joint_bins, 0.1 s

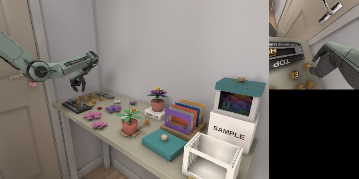R joints 17 34 68 40 -108 -115, 655 -47 80, 22 6 -97, -25 97 0, 11, tips 19 35 148, 21 78 150, 8 52 90, -13 49 80. Torso joints 681. Base. Camera -236 -774 419, 90 32 -30, 33 -94 -1

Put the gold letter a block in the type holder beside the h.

125 138 109 123 126 111 24 128 128 128 128 128 128 128 128 128 128 128 128 128 128 128 128
